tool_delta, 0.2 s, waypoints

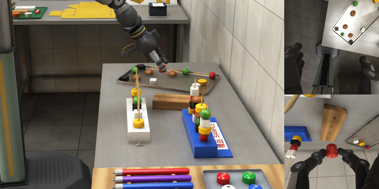R 74 552 1668, 54 83 9, -17 0 99, 23, tips 0 -20 144, 23 106 126, 0 20 147, -23 33 146. L -41 312 2143, 0 100 0, 19 0 -98, 126, tips 0 76 145, 23 -74 147, 0 -74 147, -23 -74 147. Base. Camera 717, 0 37 93, 100 0 0

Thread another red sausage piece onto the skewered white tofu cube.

R514460467499499499485t500502499i500500500m500497499r500501501 L500500500 B500500500
